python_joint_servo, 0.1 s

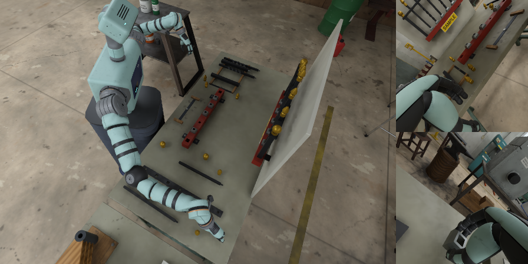R joints 31 57 4 58 57 -74 42, 531 -647 34, 0 -1 -100, 78 -63 1, 25, tips 13 19 105, 21 57 106, 5 57 105. L joints -22 60 44 127 121 -97 8, 299 423 142, 0 0 -100, -82 57 0, 39, tips 13 -14 105, 20 -65 106, 6 -65 105. Torso joints 264. Base. Camera 429 -776 1015, -1 55 -84, 100 7 4
right.servo_j([0.546, 0.997, 0.067, 1.014, 0.992, -1.289, 0.737])
right.gripper.move(0.025)
right.move_thumb(0.013, 0.019, 0.105)
right.move_index(0.021, 0.057, 0.106)
right.move_middle(0.005, 0.057, 0.105)
left.servo_j([-0.389, 1.049, 0.768, 2.221, 2.113, -1.695, 0.135])
left.gripper.move(0.039)
left.move_thumb(0.013, -0.014, 0.105)
left.move_index(0.020, -0.065, 0.106)
left.move_middle(0.006, -0.065, 0.105)
torso.move(0.264)
base.move(0.000, 0.000, 0.000)

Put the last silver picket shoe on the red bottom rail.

right.servo_j([0.465, 0.998, 0.092, 1.230, 1.041, -1.420, 0.858])
right.gripper.move(0.010)
right.move_thumb(0.014, 0.035, 0.101)
right.move_index(0.019, 0.048, 0.104)
right.move_middle(0.005, 0.050, 0.103)
left.move_index(0.020, -0.066, 0.106)
